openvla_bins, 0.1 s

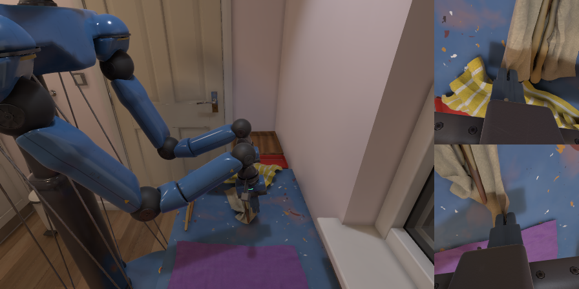R 135 223 798, 24 85 46, 97 -18 -16, 2. L 144 130 958, 24 85 47, -97 19 15, 2. Base. Camera 1504, -5 -87 -48

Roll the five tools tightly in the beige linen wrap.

135 130 128 128 129 126 8 136 129 128 128 129 126 8 128 128 128
